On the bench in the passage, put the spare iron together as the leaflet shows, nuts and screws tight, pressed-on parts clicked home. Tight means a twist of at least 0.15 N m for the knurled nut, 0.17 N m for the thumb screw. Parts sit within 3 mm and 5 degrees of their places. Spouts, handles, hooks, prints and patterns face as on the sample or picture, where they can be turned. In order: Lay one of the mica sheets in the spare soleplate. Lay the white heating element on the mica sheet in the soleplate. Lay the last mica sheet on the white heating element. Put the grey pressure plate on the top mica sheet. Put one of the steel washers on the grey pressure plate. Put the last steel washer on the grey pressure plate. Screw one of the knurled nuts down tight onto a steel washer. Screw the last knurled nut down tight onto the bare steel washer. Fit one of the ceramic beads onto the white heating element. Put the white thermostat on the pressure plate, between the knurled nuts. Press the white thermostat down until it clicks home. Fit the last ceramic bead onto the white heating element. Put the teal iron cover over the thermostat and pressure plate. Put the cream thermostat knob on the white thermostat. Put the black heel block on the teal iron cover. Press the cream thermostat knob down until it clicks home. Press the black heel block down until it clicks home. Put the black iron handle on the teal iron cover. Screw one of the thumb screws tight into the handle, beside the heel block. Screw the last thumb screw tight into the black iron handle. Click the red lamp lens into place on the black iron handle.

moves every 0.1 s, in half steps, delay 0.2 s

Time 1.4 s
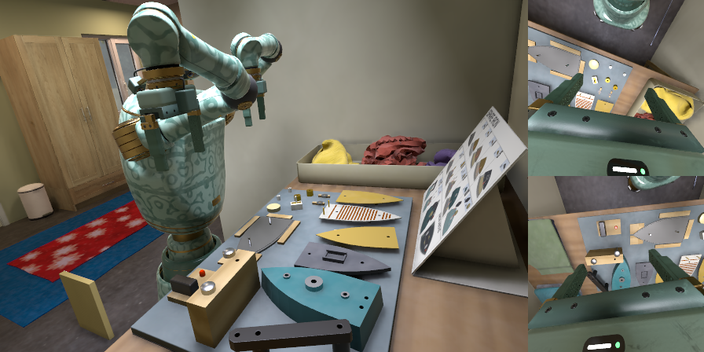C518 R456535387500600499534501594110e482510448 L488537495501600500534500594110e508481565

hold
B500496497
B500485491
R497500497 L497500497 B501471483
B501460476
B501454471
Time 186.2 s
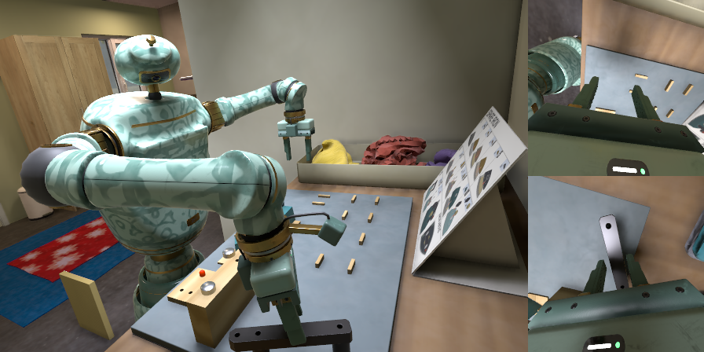C518 R499587332518598499498499400037e421528355 L519572494500600499588500453060e513521567

R497526501
R500514500
R500504500498500499479
hold
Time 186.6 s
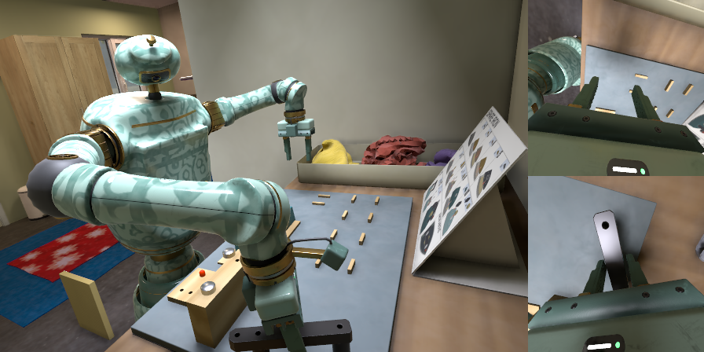C518 R499595332518598499498499400037e421531355 L519572494500600499588500453060e513521567

hold
hold
R497494501
R498474506500498500500
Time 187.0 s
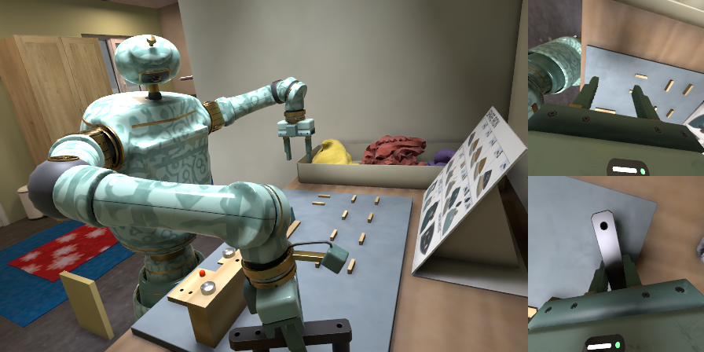C518 R499596332518598498498499400025e421532355 L519572494500600499588500453060e513521567

R497448514500494500500
R493430542500486500500
R488422574502476501500
R485430595502470501500
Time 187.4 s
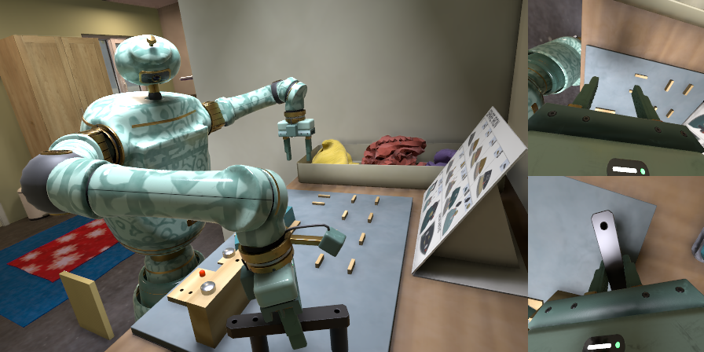C518 R499589335518598499501499400025e420529354 L519572494500600500588500453060e513521567

R482442604500466500500
R481450612500464500500
R481456617502462501500
R481464618501462503500
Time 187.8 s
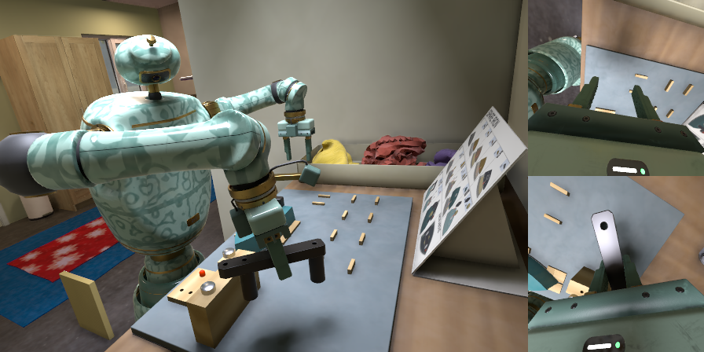C518 R496575355518598503524498403025e414521353 L519572494500600499588500453060e513521567

R481470618501460503500
R480474620502460501500
R480480620500460500500
R481486623500460500500
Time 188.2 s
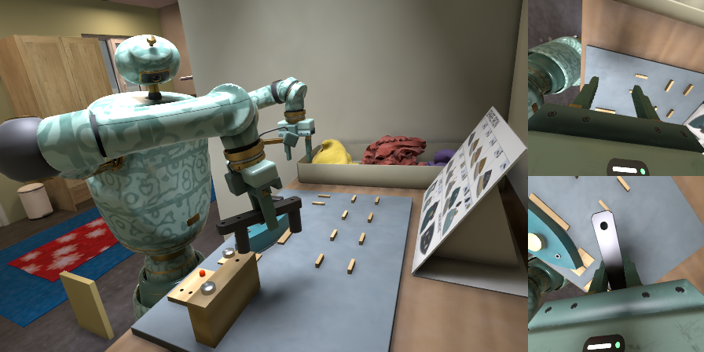C518 R492568381515598508551499414025e414516354 L519572494500600500588500453060e513521567

R481494623502460501500
R479504622502460501500e546494525
R479518618502460501500e552494532
R482538604502466501500e553512530
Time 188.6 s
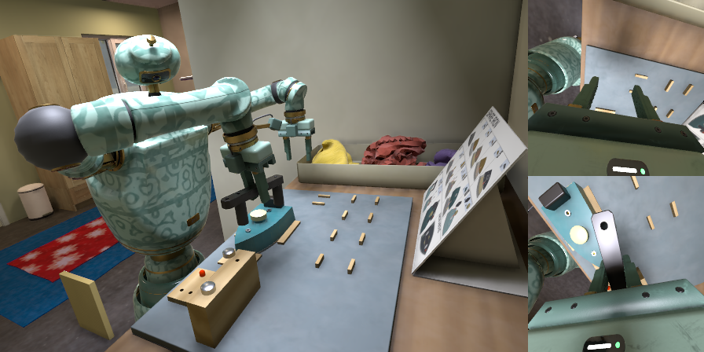C518 R488567407512599512574499433025e421514357 L519572494500600500588500453060e513521567

R487554584502472501500
R492554550501482498500
R494544521
R497524508
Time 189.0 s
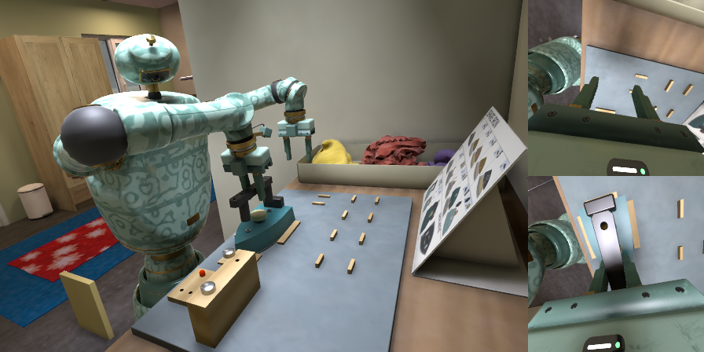C518 R485575426509599514587499451025e432516364 L519572494500600499588500453060e513521567

hold
hold
hold
hold
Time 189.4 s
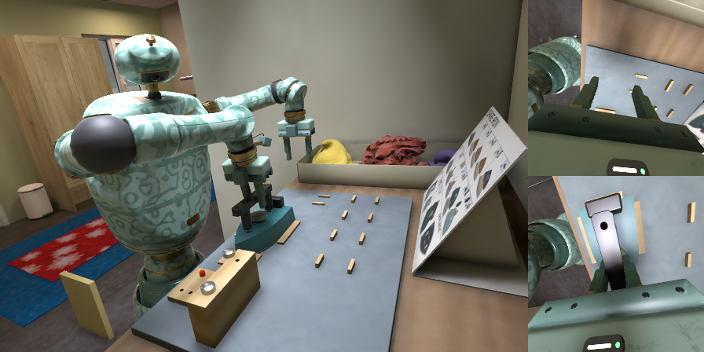C518 R484581428509599515588499453025e434520364 L519572494500600499588500453060e513521567

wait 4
R498498499503500503500
R497502501
R498506499501500503500
R498508499
R497508501
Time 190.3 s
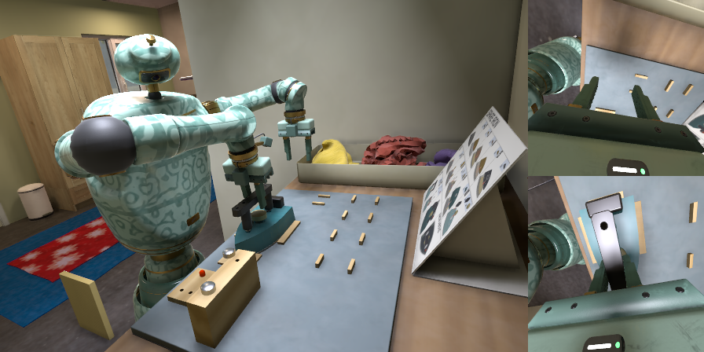C518 R484581428508598516588501453025e434520364 L519572494500600499588500453060e513521567

R499508502
R500504500
hold
hold
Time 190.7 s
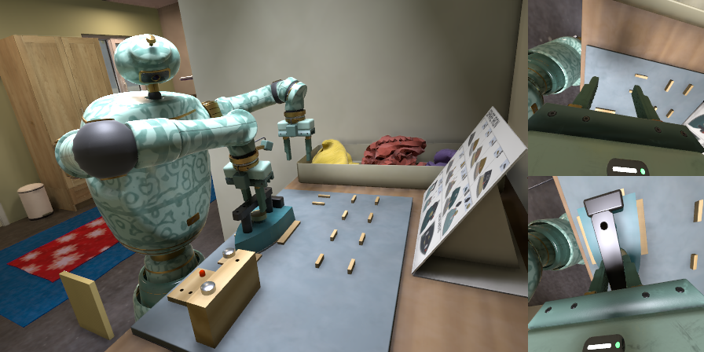C518 R484584429507598516588501453025e435521364 L519572494500600499588500453060e513521567

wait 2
R500502500500500500510
R500502500500500500509
hold
R497500501
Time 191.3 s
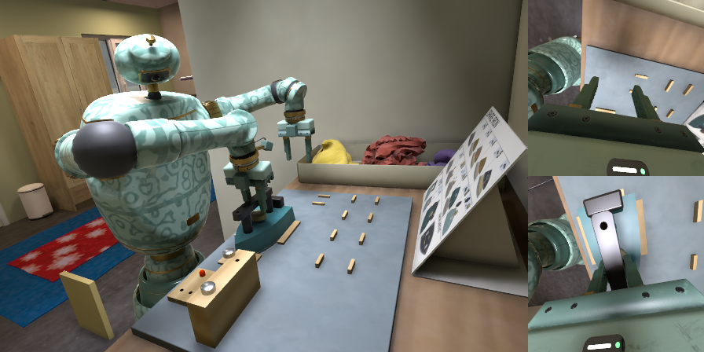C518 R484584428507598516588501453035e435522364 L519572494500600499588500453060e513521567

R497486501
R497466501
R499444497
R497430490
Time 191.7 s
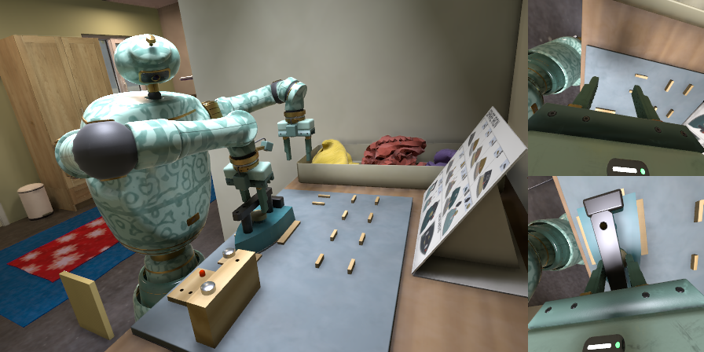C518 R484584428507598516588501453034e435521364 L519572494500600499588500453060e513521567

R489436464497500501500
R480460427493500502500
R472482401490500503500
R469494391488500504500
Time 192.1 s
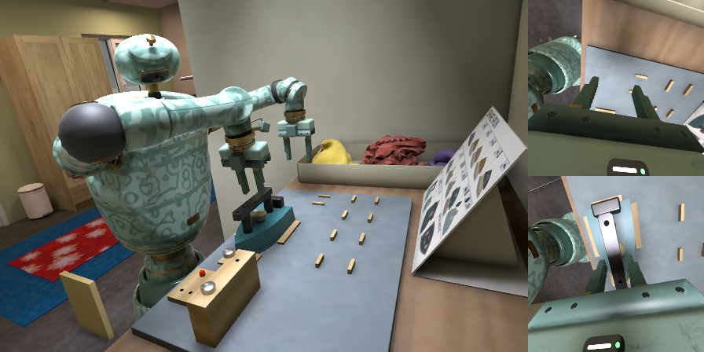C518 R483570425507599516588501453034e431514363 L519572494500600499588500453060e513521567

R469502391488500504500
R469508391489500502500
R471516396489500502500
R473522403489500502500
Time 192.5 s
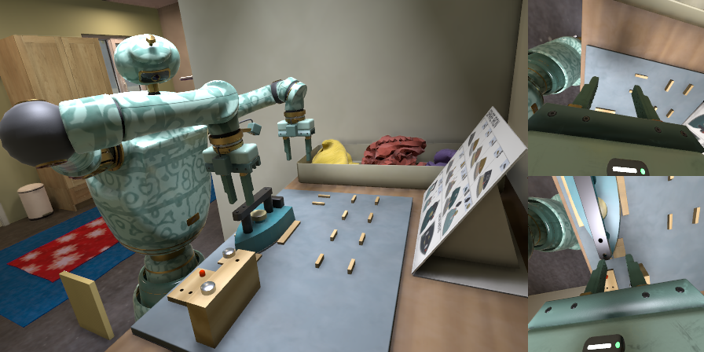C518 R477568402505600508588499453034e416512355 L519572494500600499588500453060e513521567

R479526422490500503500
R486528450493500502500
R492522476
R497510490497500501500
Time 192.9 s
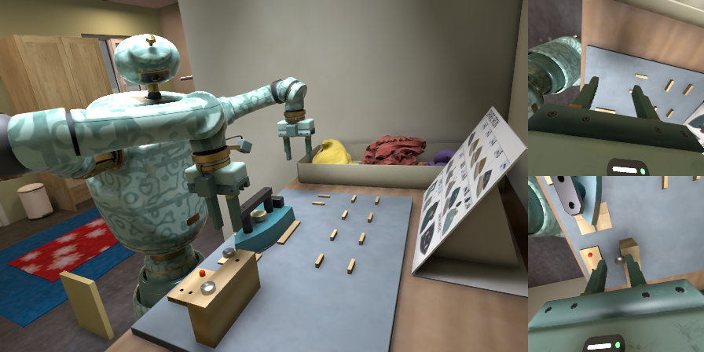C518 R472572382504600502588497453034e404514351 L519572494500600499588500453060e513521567

hold
hold
hold
hold
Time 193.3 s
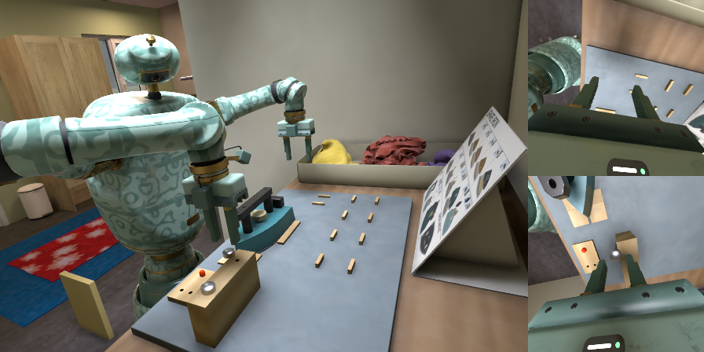C518 R471575378503600500588497453034e403515351 L519572494500600499588500453060e513521567

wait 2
R498516499499500497500
R498534499497500497500
R498536499
R499526502
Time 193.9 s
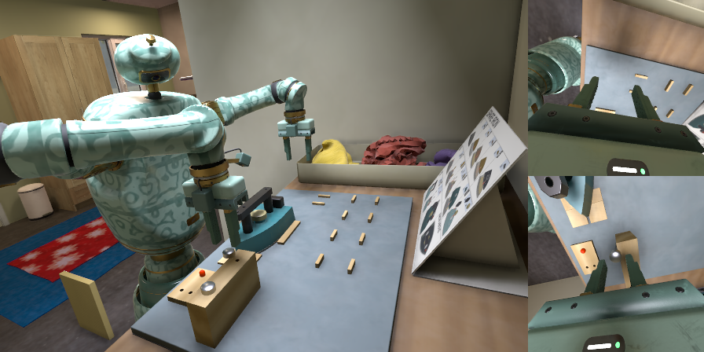C518 R471578378504600499588496453034e403516350 L519572494500600499588500453060e513521567

R499514502
R497504501501500498485
hold
R500498500
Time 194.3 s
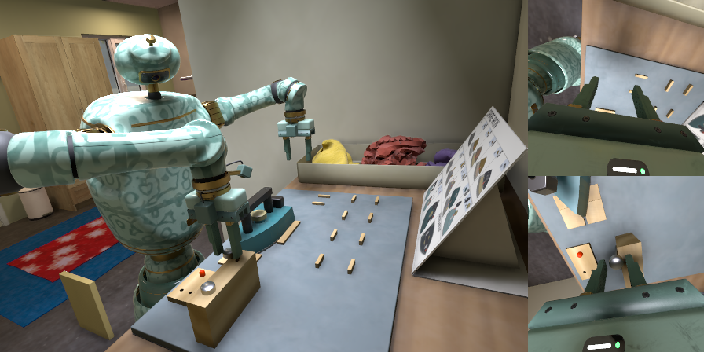C518 R470583378504600498588495453034e403519350 L519572494500600499588500453060e513521567

hold
R500494500500500500494
R497474501
R497450503
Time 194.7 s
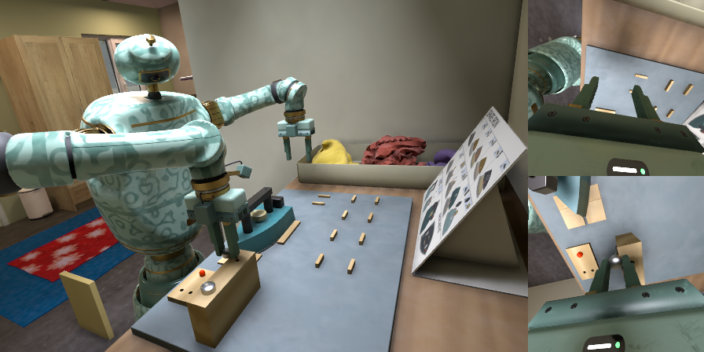C518 R470583378505600499588495453023e403519350 L519572494500600499588500453060e513521567

R494430504e493462508 Le500500500
R494418504
R497414509499496502500
R501418520499488502500
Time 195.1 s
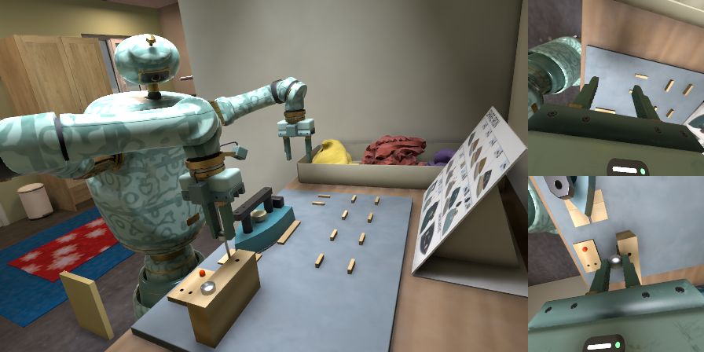C518 R470571379505600498588495453023e401514350 L519572494500600499588500453060e513521567

R515432552499468502500
R529448585499450502500
R536464602499440502500 L499500502
R538476607501434503500
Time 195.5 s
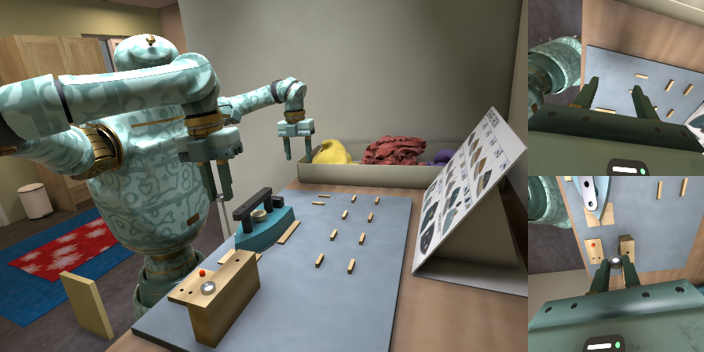C518 R471556385505600499593495464023e404505354 L519572494500600500588500453060e513521567

R539482610501432503500
R539488612502434501500
R539494612500434500500
R539496610500432500500
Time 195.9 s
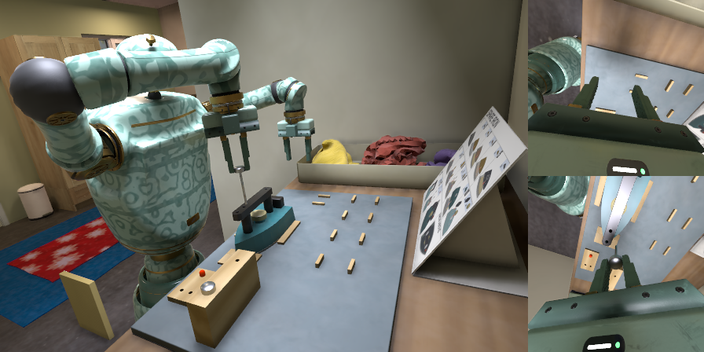C518 R480550410502600500598498518023e421498364 L519572494500600500588500453060e513521567

R537502605500436500500
R533510592500444500500
R523518566500460500500
R512524536500478500500
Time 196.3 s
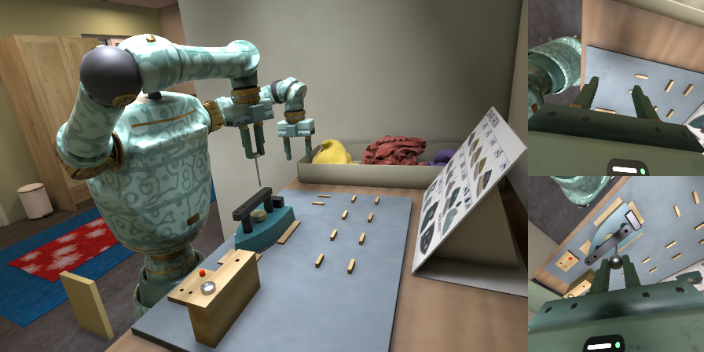C518 R489549434501600499578499562023e438495379 L519572494500600500588500453060e513521567

R505516515502490501500
hold
hold
R498500499
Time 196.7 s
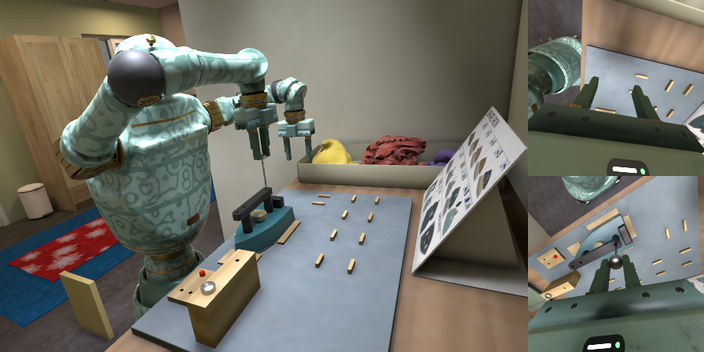C518 R491553441501600500568500574023e444497386 L519572494500600499588500453060e513521567

hold
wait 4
R498500499
R498502499
R498506499498500499500
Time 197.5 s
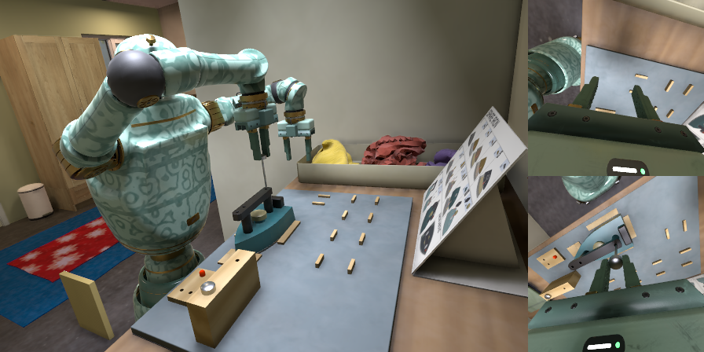C518 R491553441501600500568499573023e444497386 L519572494500600499588500453060e513521567

R498512499
R499526502
R500540500
R500550500
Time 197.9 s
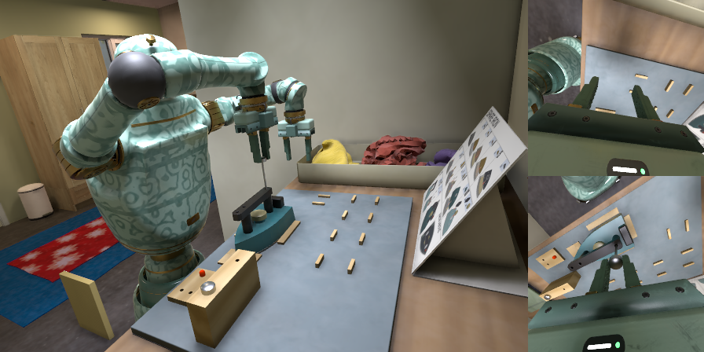C518 R491556441501600499568500573023e445497386 L519572494500600499588500453060e513521567

R498552499
R497550501
R499546502
R500536500
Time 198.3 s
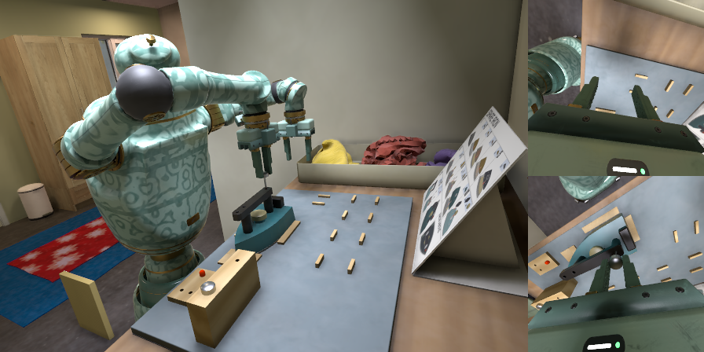C518 R491567441501600499568500573023e447503384 L519572494500600499588500453060e513521567

R498524499
R498510499
hold
R498504499
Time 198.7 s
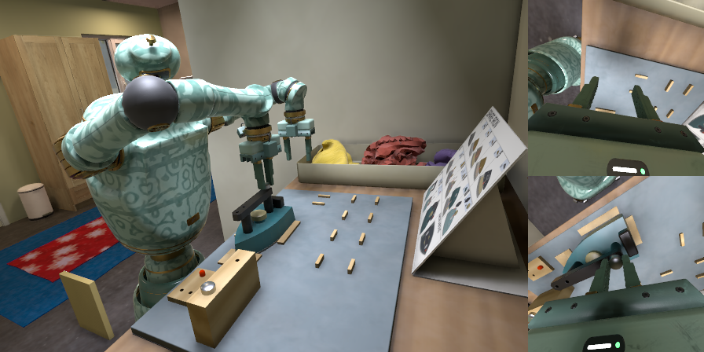C518 R491573441501600499568500574023e449508384 L519572494500600499588500453060e513521567

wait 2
R498502499500548500500
R498502499500598500500
R498500499501614498500
R497500501501616498500
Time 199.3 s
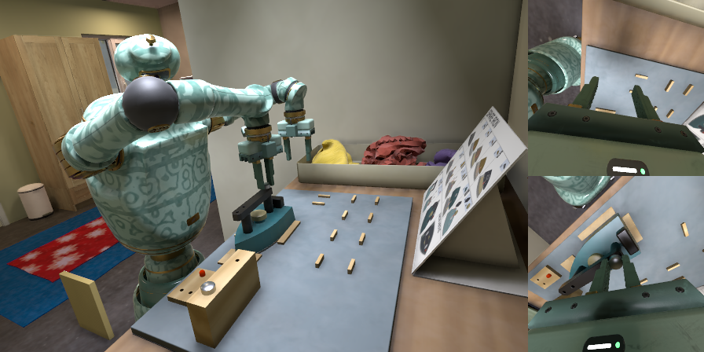C518 R491574441501600499584500555023e449508384 L519572494500600499588500453060e513521567

R497500501501618498500
R497500501501618498500
R497500501501618498500
R497500501501618498500
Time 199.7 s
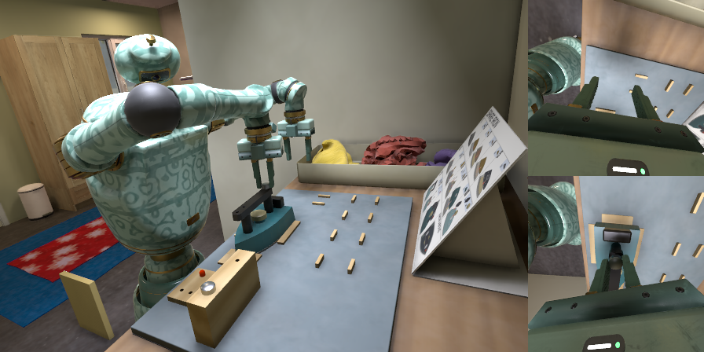C518 R491574441500600499596500471023e449510383 L519572494500600499588500453060e513521567

R499500502501618498500
R499500502501616498500
R499500502501616498500
R499500502501618498500
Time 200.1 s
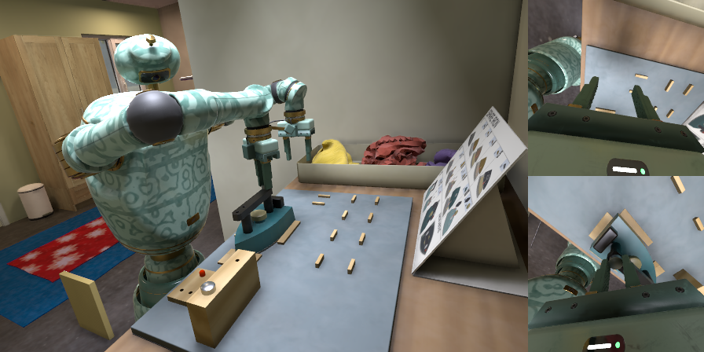C518 R491574441500600500538500408023e450514382 L519572494500600499588500453060e513521567

R499500502500618500500
R501500503500616500500
R502500501501618498500
R502500501501618498500
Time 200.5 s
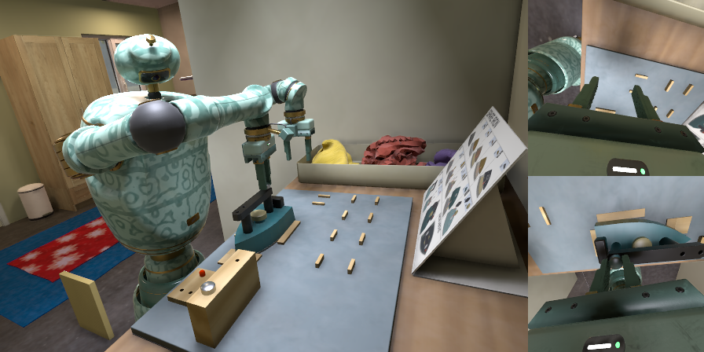C518 R491574441500600500454500411023e450518381 L519572494500600499588500453060e513521567

R502500501500616500500
R502500501502614501500
R500500500503616499500
R500500500501616498500e504534499
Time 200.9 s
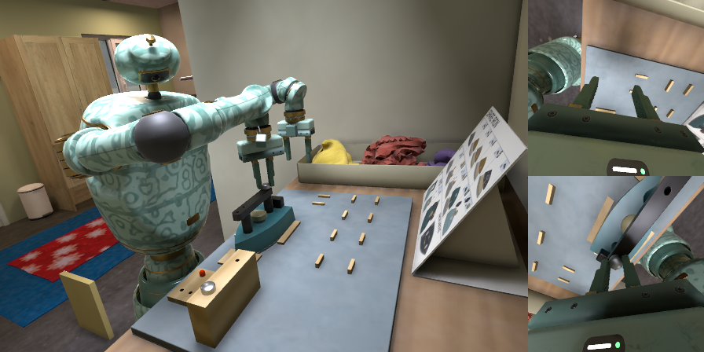C518 R491574441500600500402500480023e451522381 L519572494500600499588500453060e513521567

R501500498500616500500
R501500498503608499500
R500500500501568498500
R500500500500524500500
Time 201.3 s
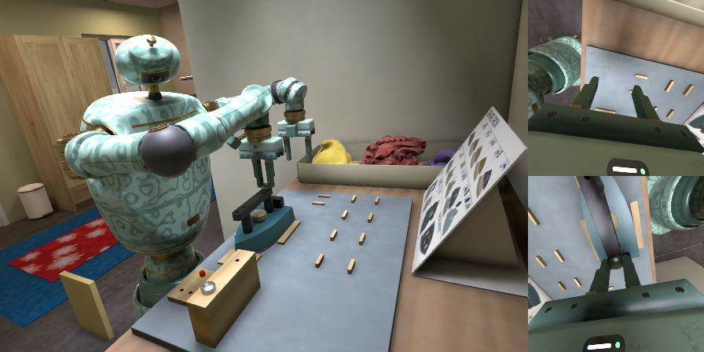C518 R491574441501600500415501553023e452529381 L519572494500600499588500453060e513521567

hold
hold
R500500500500500500515
hold
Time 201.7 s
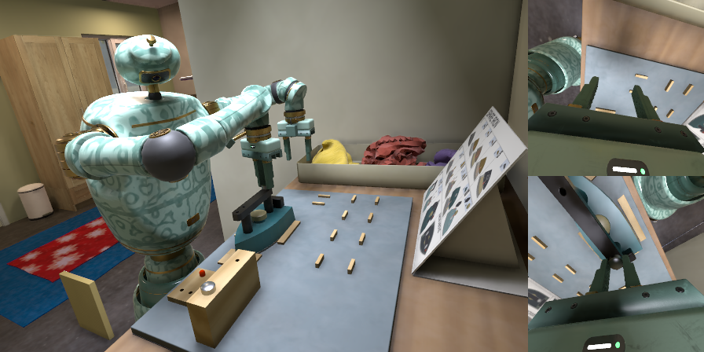C518 R491574441501600500435501576023e452531381 L519572494500600499588500453060e513521567

hold
hold
R498498499500474500500
R497494501500428500500
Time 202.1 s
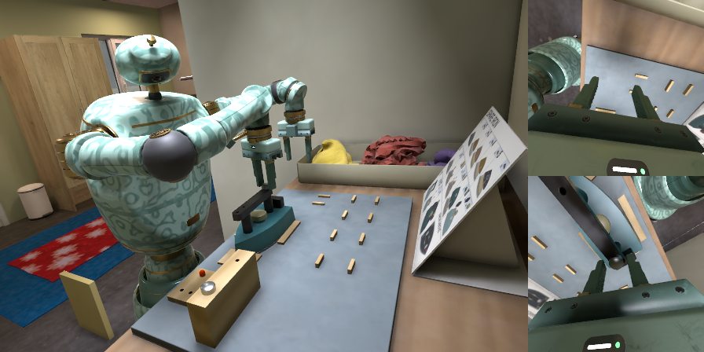C518 R491574441501600500435501576038e452531381 L519572494500600499588500453060e513521567

R497494501500398500500
R497496501500390500500
R497500501498390499500
R498500499498388499500
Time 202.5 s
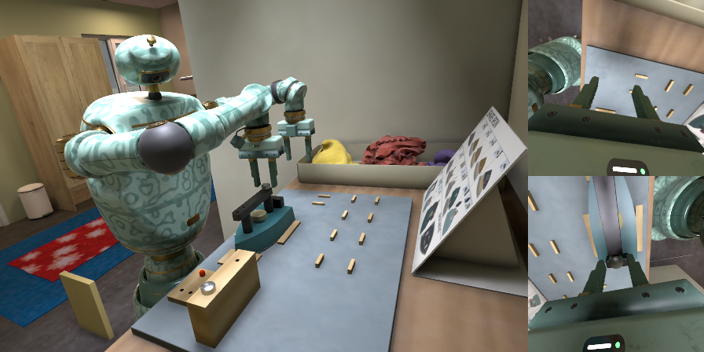C518 R491573441501600501405501530038e452527381 L519572494500600499588500453060e513521567

R498498499500388500500
R498498499499388502500
R497498501498388499500
R497498501498390499500
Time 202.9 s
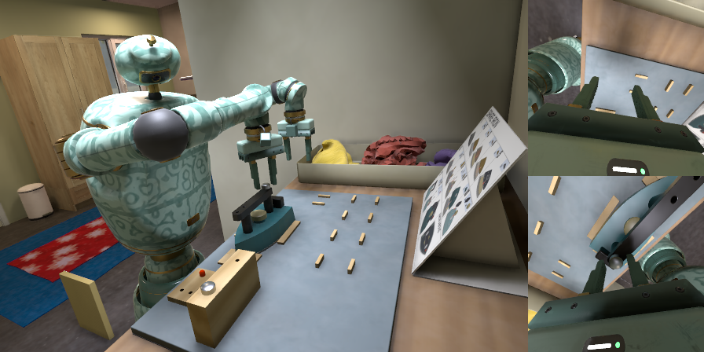C518 R491573441500600500409501458038e451521381 L519572494500600499588500453060e513521567

R498500499500388500500
R498500499500388500500
R498498499500388500500
R498498499500388500500e497490501
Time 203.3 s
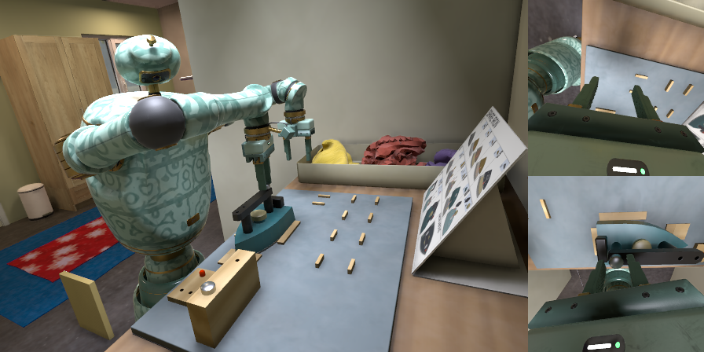C518 R491573441500600500482500402038e450516382 L519572494500600499588500453060e513521567

R498498499500388500500
R498500499500390500500
R500500500500388500500
R500498500500388500500
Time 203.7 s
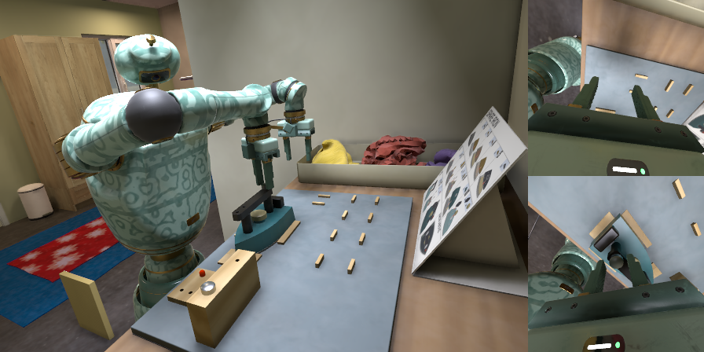C518 R491573441501600500562499422038e449513382 L519572494500600499588500453060e513521567

R501498498498388499500
R500500500498388499500
R500500500500390500500
R500498500499388502500
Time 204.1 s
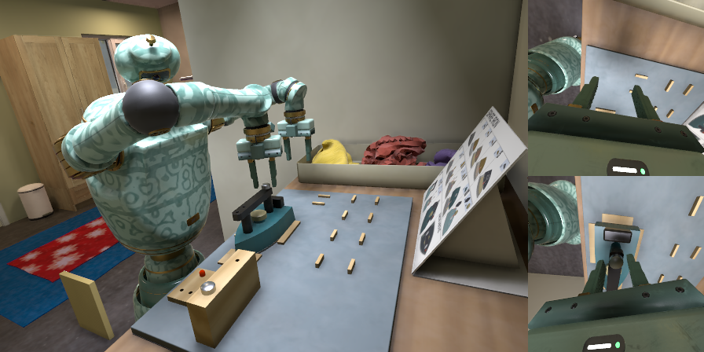C518 R491573441501600499600499495038e449509383 L519572494500600499588500453060e513521567

R500498500499388502500
R500498500500390500500
R499498502500388500500
R499500502500388500500
